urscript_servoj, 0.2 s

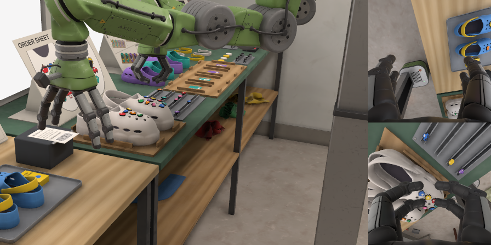R joints -8 3 43 63 135 139 -83, 530 -98 121, -2 13 -99, -76 -64 -7, 18, tips 19 -17 130, 18 17 131, -18 17 131, -18 -16 131. L joints 50 15 69 23 128 138 -118, 414 594 227, 0 -1 -100, 97 -26 0, 126, tips 18 74 147, 18 -74 147, -18 -74 147, -18 74 147. Torso joints 788. Base. Camera -87 1448 626, 28 -89 -36, -95 -32 4
servoj([-0.1427, 0.0576, 0.7448, 1.1007, 2.3487, 2.4315, -1.4472]) # right
rq_move(218) # right
set_thumb([0.019, -0.017, 0.130]) # right
set_index([0.018, 0.017, 0.131]) # right
set_middle([-0.018, 0.017, 0.131]) # right
set_ring([-0.018, -0.016, 0.131]) # right
servoj([0.8740, 0.2632, 1.2112, 0.4047, 2.2325, 2.4046, -2.0508]) # left
rq_move(0) # left
set_thumb([0.018, 0.074, 0.147]) # left
set_index([0.018, -0.074, 0.147]) # left
set_middle([-0.018, -0.074, 0.147]) # left
set_ring([-0.018, 0.074, 0.147]) # left
set_torso([0.788])
set_base([0.000, 0.000, 0.0000])

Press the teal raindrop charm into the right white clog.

servoj([-0.0827, 0.0541, 0.7882, 1.0268, 2.3200, 2.4506, -1.6834]) # right
rq_move(220) # right
set_middle([-0.018, 0.016, 0.130]) # right
set_ring([-0.018, -0.016, 0.130]) # right
servoj([0.8740, 0.2639, 1.2099, 0.4049, 2.2329, 2.4037, -2.0503]) # left
set_base([0.000, 0.000, -0.0001])
